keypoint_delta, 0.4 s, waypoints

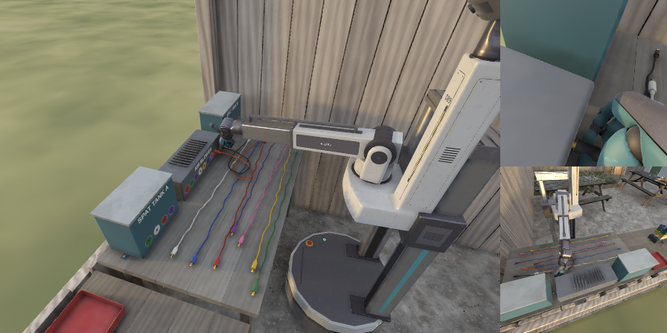R -154 864 1253, -40 91 -8, 35 23 91, 0, tips 14 36 105, 19 58 103, 7 33 70, -8 29 64, -17 31 56. Base. Camera 902, 1 62 78, 100 -2 0

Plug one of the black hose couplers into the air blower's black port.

R488501500498498495501500503t508526480i506476481m500500500r500500498l500500501 B500500500
